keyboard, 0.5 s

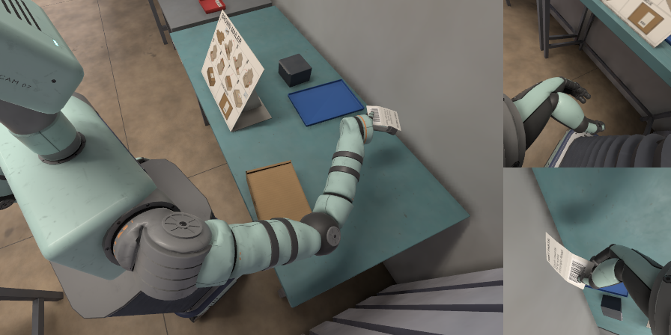R 366 598 531, 57 0 82, 0 100 0, 0, tips 13 36 104, 18 44 105, 3 44 105. L -427 856 483, 84 45 -31, -9 -45 -89, 50, tips 13 -8 105, 17 -70 105, 3 -71 105. Base. Camera 1589, -2 87 50, 100 3 0

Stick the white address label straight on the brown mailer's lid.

R> s1 L> x1 B -49 -12 -13.5
